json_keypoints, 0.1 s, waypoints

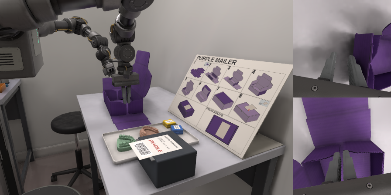R 461 -127 70, 2 -1 -100, -100 0 -2, 6. L 504 197 72, 25 -47 -85, -21 -88 42, 24. Base. Camera 221 -893 330, 39 87 -29, 92 -40 0
{"right": {"points": [459.0, -126.2, 190.0, 474.0, -127.2, 70.2, 447.7, -127.1, 69.8]}, "left": {"points": [474.1, 253.2, 174.1, 499.1, 177.8, 81.4, 508.3, 216.6, 62.8]}, "base": [0.0, 0.0, 0.000]}

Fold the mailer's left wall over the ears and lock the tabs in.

{"right": {"points": [459.0, -127.1, 181.4, 475.8, -127.9, 61.7, 446.5, -127.8, 61.1]}, "left": {"points": [475.1, 246.0, 166.2, 500.2, 171.1, 73.3, 509.1, 210.0, 54.7]}}
